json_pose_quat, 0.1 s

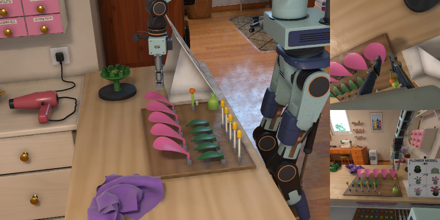R 556 140 902, 3 -1 -100, -14 -99 1, 28. Base. Camera 650 1708 1527, -6 -90 -42, -99 10 -7
{"arm": {"position": [0.556, 0.140, 0.902], "rotation": [0.004, 0.997, -0.072, 0.015], "gripper": 0.028}, "base": [0.000, 0.000, 0.000]}

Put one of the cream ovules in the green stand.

{"arm": {"position": [0.519, 0.159, 0.883], "rotation": [0.003, 1.000, -0.015, 0.005]}}
